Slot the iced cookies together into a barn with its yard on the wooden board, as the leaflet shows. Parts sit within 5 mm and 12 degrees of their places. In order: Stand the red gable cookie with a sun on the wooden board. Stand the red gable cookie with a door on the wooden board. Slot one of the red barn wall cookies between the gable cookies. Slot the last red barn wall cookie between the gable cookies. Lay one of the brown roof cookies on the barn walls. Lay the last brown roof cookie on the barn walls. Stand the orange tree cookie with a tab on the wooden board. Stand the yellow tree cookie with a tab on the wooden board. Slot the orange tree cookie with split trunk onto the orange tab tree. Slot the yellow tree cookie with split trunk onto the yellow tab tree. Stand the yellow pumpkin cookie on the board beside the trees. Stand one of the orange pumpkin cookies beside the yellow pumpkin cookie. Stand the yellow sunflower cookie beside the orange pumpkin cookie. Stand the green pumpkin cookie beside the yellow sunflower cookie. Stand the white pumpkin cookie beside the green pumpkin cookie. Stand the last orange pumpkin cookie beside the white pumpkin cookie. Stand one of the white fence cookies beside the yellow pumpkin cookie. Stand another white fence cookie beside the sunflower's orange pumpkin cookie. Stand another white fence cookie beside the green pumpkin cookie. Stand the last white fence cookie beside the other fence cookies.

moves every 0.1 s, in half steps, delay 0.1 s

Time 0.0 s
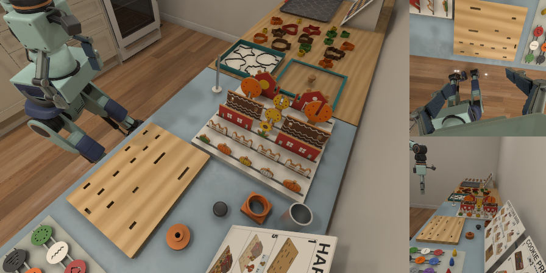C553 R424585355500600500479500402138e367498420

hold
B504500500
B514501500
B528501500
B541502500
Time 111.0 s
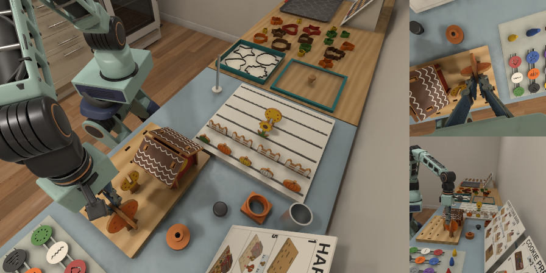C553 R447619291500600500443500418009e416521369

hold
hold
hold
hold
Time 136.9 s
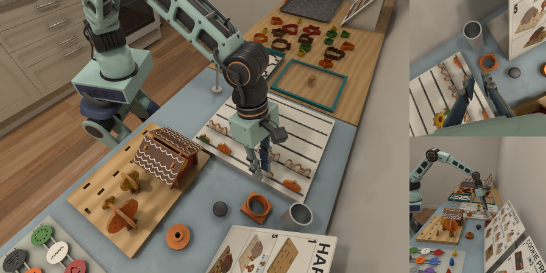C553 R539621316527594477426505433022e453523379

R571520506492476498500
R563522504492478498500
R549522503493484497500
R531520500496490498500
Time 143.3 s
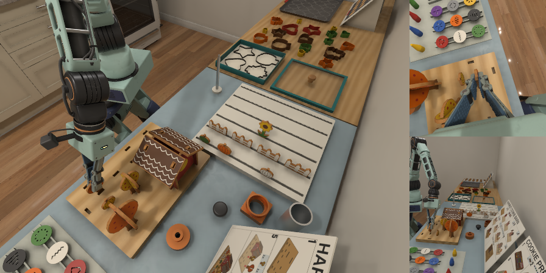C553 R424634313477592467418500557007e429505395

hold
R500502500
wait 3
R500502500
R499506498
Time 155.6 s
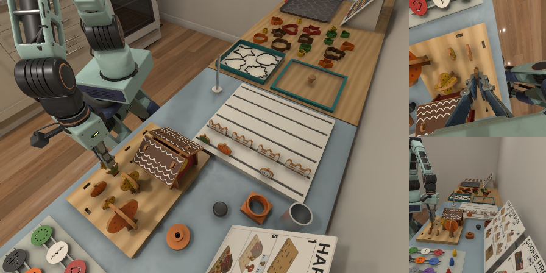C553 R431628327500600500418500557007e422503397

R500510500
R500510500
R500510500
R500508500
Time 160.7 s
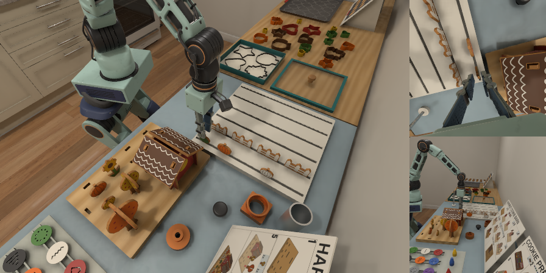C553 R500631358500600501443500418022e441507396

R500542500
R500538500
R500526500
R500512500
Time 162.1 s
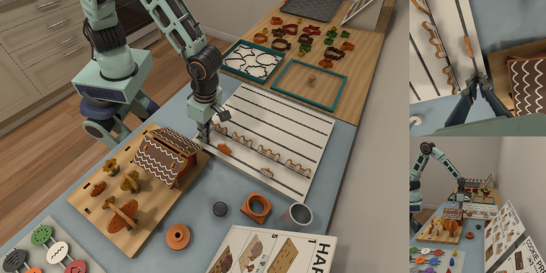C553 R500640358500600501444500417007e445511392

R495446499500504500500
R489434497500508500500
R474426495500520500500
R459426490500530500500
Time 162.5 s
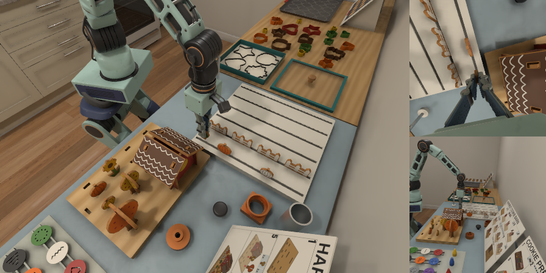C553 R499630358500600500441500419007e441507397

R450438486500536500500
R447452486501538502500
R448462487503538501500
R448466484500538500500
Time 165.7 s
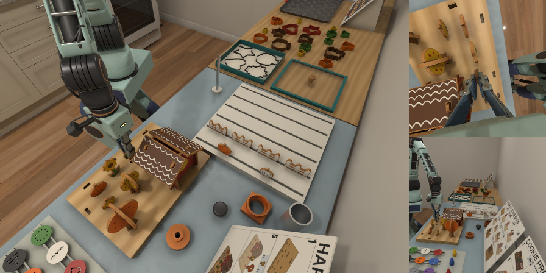C553 R441634339500600501418500557007e424502400

R500508500
hold
hold
hold
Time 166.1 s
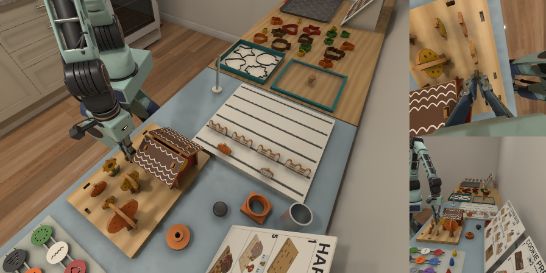C553 R441636339500600501418500557007e424503399

hold
R500502500
R500506500
R500510500
R500510500
R500510500
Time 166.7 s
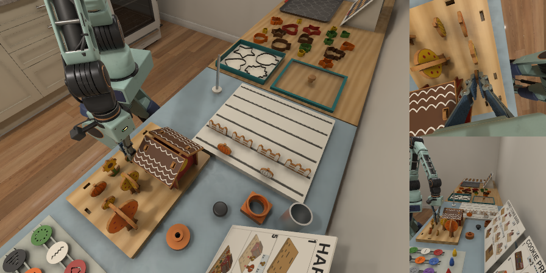C553 R441637339500600501418500557007e425503398

R500512500
R500512500
R500510500
R500506500
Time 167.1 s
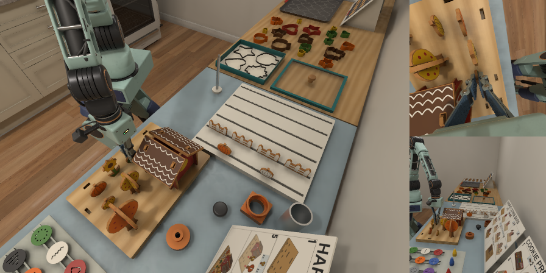C553 R441639339500600501418500557007e425504396

hold
R500502500500500500505
hold
hold
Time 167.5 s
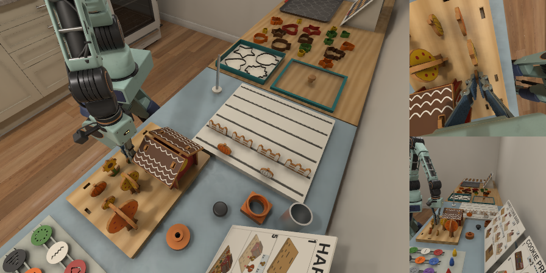C553 R441640339500600501418500557009e425504395

hold
hold
hold
R499484498500500500510
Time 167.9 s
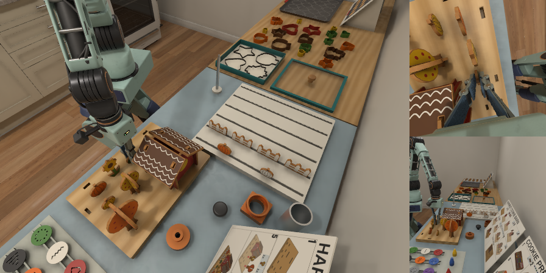C553 R441640339500600501418500557012e425504395

R500464500
R498438501
R499420503500498500500
R502404503500496500500
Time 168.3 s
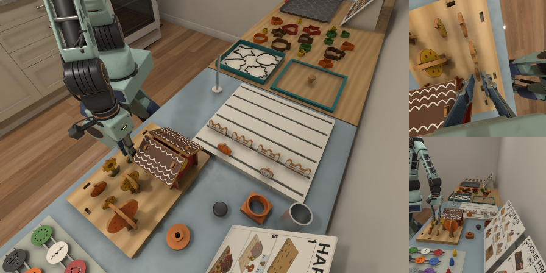C553 R441633339500600501418500557022e424502401

R509398504500492500500
R525402503498486501500
R545412501498478501500
R565436496497470499500
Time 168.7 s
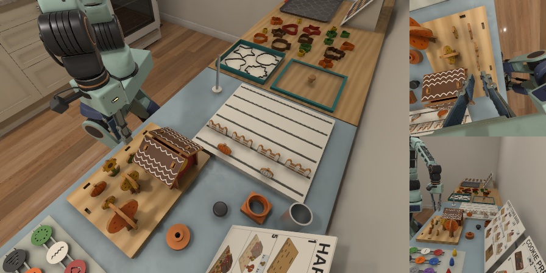C553 R444612340501600499415501552022e420499414

R579466492499464498500
R585490490500462500500
R589506488497462499500
R586516488496464498500
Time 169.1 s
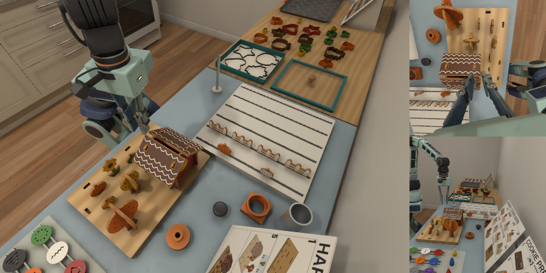C553 R457602339501600498405502532022e423499413

R586522488496464498500
R588524486495464499500
R589524488495464499500e530518456
R587522489496464498500
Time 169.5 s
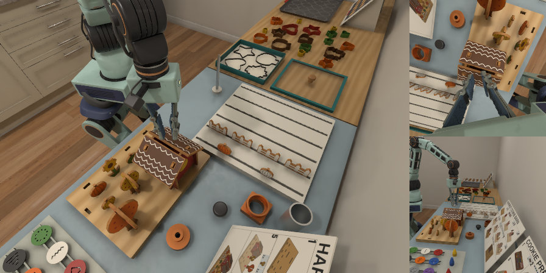C553 R479607336502600496400502502022e430502405

R586524488496462498500
R589524488496462498500
R589524488496464498500
R586524488496464498500
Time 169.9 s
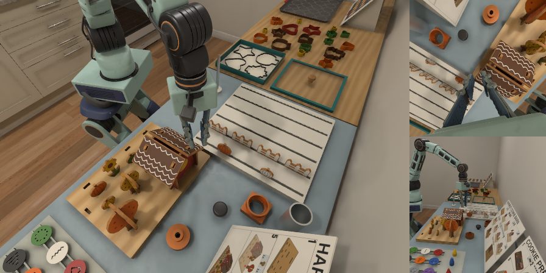C553 R495611333504600494403503477022e438507395

R586524488496464498500
R584522489495464499500
R583522490495466499500
R580522489495468496500
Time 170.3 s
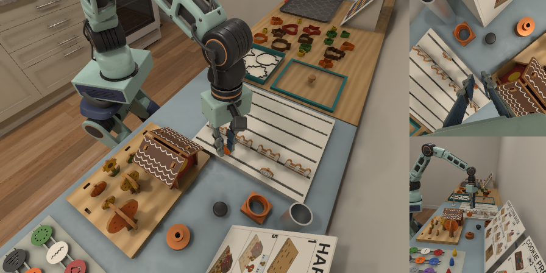C553 R514616331506600494413503452022e448515387

R575524489496468498500
R569524491496470498500
R568524492496472498500
R562526490496476498500
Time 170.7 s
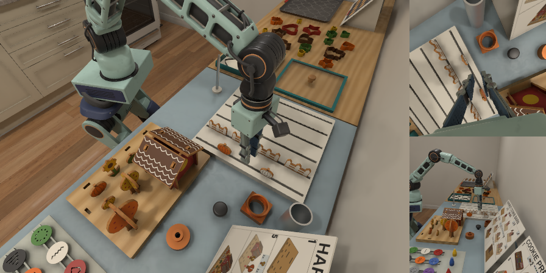C553 R533622329509599493429502430022e458525381

R558528491496478498500e530546477
R542528493496484498500
R525524494499490498500
R513514499499494498500
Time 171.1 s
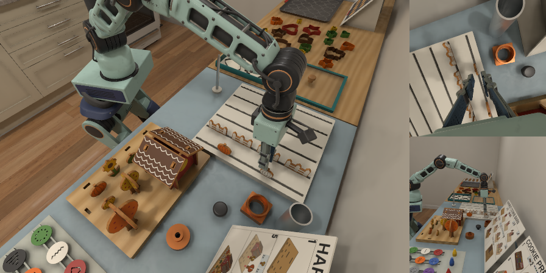C553 R545628327511599493441500419022e465534376

hold
hold
hold
hold
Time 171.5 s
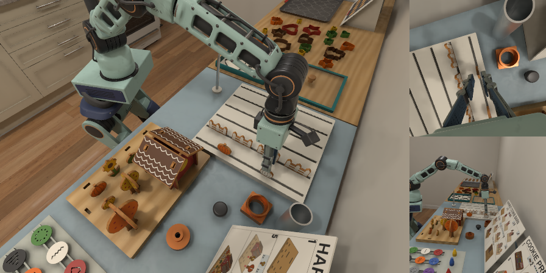C553 R546630327511599493444500417022e466536376

R499510498
R501520497500502500500
R502536496
R507544496
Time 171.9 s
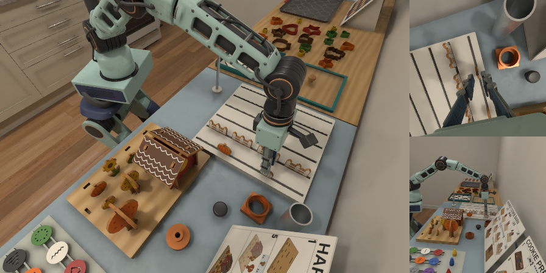C553 R546632326511599493443500418022e466537375

R505542497
R503528498
hold
R500504500
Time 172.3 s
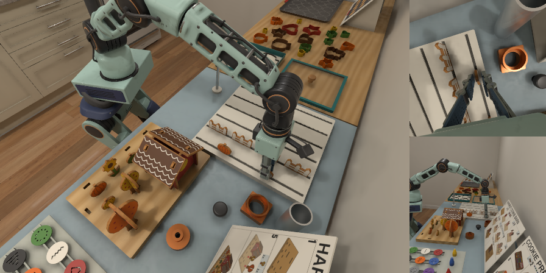C553 R547640325511599493443501418022e468541374

hold
R500500500500500500485
hold
hold
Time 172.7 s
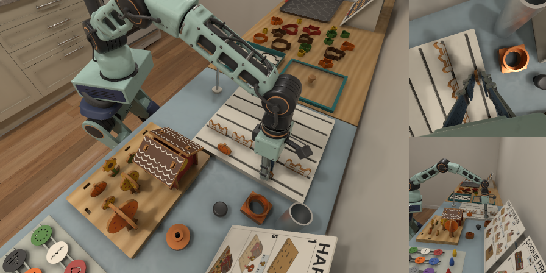C553 R547641326511599493443500418017e468541374

hold
hold
hold
R500484500
R500466500
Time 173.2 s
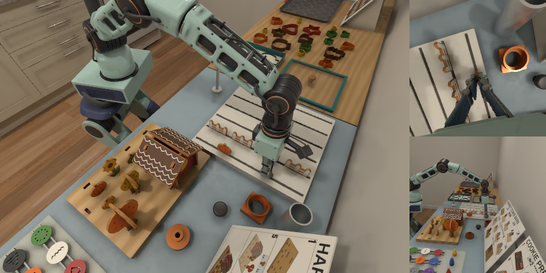C553 R547641326511599493443500418007e468541374

R496450500500502500500
R486446504500506500500
R458444512500518500500
R430450519500530500500
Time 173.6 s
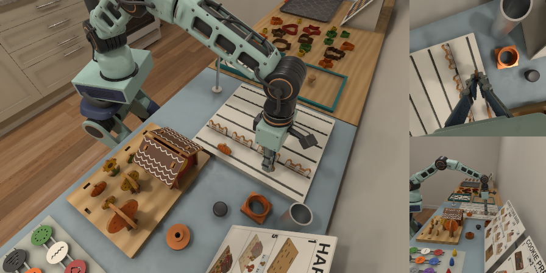C553 R545630326511599492440500420007e466536376

R416454523500538500500
R416460523501538502500
R416466523501538502500
R411470523503540501500
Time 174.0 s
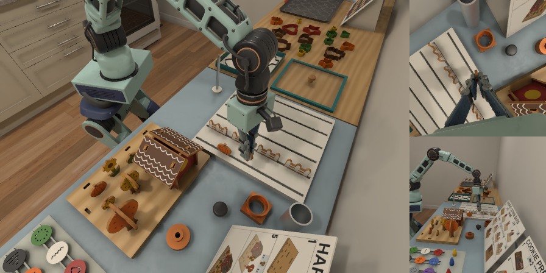C553 R530621330510599489423500436007e455520384

R411470523501540502500
R414470524502538503500
R417470525502538503500
R414470524501538502500
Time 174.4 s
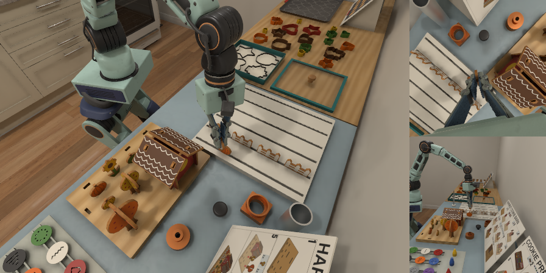C553 R508614336505599487406500465007e444509395

R417470525501538502500
R417468525501538502500
R416470523501538502500
R414470524501538502500
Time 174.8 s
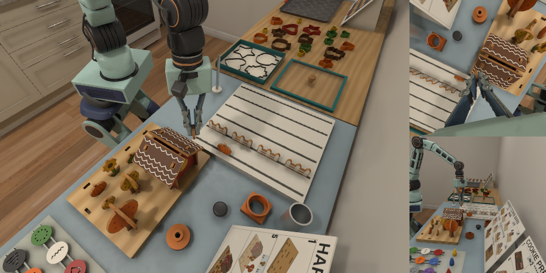C553 R490607341501599486400501493007e434502407

R414470524501538502500
R418472524501536502500
R422480522502534503500
R426490521501534502500
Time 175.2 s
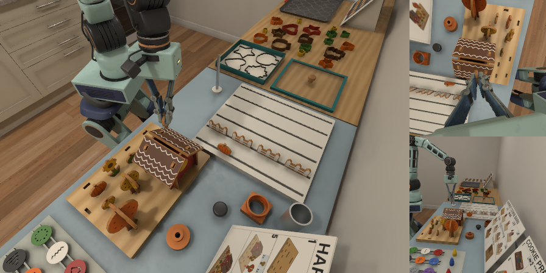C553 R474601346498599486402501518007e424498419

R430502519501534502500
R433516517501532502500
R445536513501526502500
R455552511501522502500
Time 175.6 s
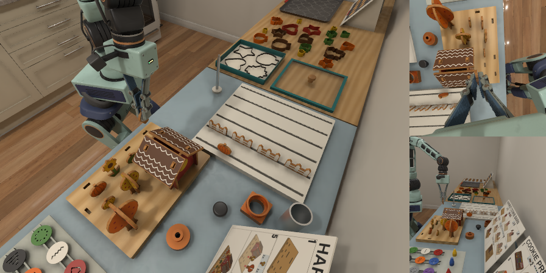C553 R457603350494599487410500544007e418497426

R467560508501518502500
R479562504500512500500
R487560501500508500500
R491558501500506500500
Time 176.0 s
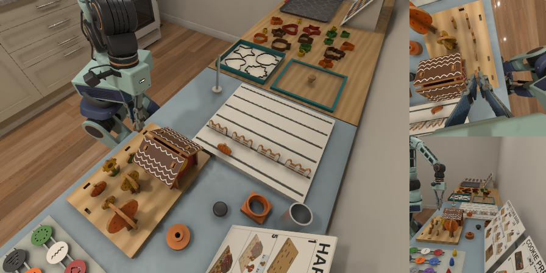C553 R450615352492599489416500554007e419497424

R496554500
R499550498500502500500
R500546500
R502540499
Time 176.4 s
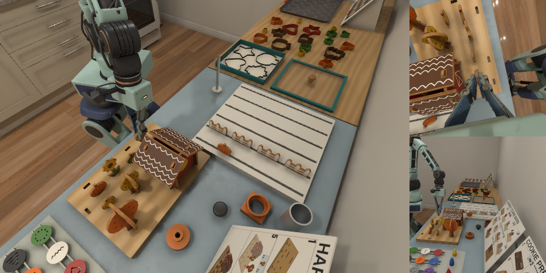C553 R450627352492599489418499557007e423498417

R502534499
R502528499e508506474
R502522499
R499514498
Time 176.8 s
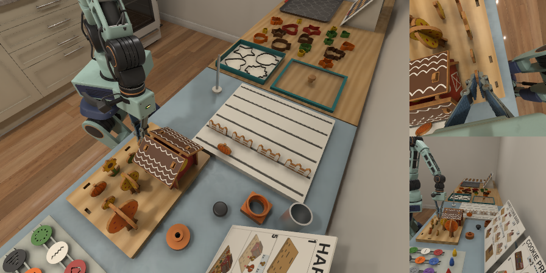C553 R450634352492599489417499556007e426500411

R500506500
R500502500
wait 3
R500502500
R499504498
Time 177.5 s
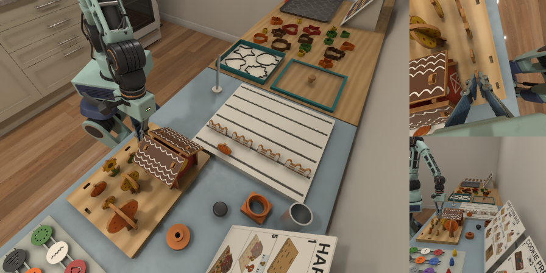C553 R450636351492599489417499556007e427500409

R499508498
R500508500
R498510501
R498510501
